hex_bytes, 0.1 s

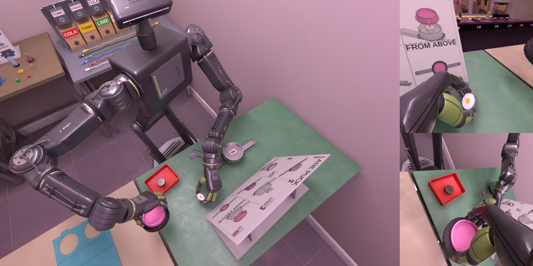R -219 731 145, 9 95 -29, 49 21 85, 73, tips 16 4 125, 21 91 126, 4 94 125, -13 90 122, -27 89 109. L -47 845 234, -49 79 -37, -52 8 85, 31, tips 16 -25 124, 24 -70 125, 6 -70 125, -10 -40 64, -21 -39 57. Base. Camera 870, -5 83 55, 100 6 0

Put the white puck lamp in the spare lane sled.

8008008008008008006438008008008008008008008008008008008008008008008027FB7FD805803815D688008008007FF8137FE80080D7FE8018017EF800800800800800800
